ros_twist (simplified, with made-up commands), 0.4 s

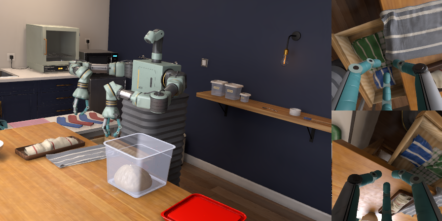R 464 -194 1008, 17 1 -99, 1 100 1, 27, tips 0 -22 147, 19 11 146, -18 10 146. L 470 139 974, 6 9 -99, 97 21 8, 32, tips 0 24 146, 21 -12 146, -20 -12 147. Base. Camera 1530 1517 1579, -71 -66 -25, -70 71 9

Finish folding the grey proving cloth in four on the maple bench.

right_twist: {linear: {x: 0.000, y: 0.000, z: 0.000}, angular: {x: 0.00, y: 0.00, z: 0.00}}
right_gripper: {position: 0.026}
right_thumb: {thumb_x: 0.000, thumb_y: 0.000, thumb_z: 0.000}
right_index: {index_x: 0.000, index_y: 0.000, index_z: 0.000}
right_middle: {middle_x: 0.000, middle_y: 0.000, middle_z: 0.000}
left_twist: {linear: {x: 0.092, y: 0.030, z: 0.017}, angular: {x: -0.12, y: -0.04, z: 0.52}}
left_gripper: {position: 0.032}
left_thumb: {thumb_x: 0.000, thumb_y: 0.000, thumb_z: 0.000}
left_index: {index_x: 0.000, index_y: 0.000, index_z: 0.000}
left_middle: {middle_x: 0.000, middle_y: 0.000, middle_z: 0.000}
cmd_vel: {linear: {x: 0.000, y: 0.000}, angular: {z: 0.000}}
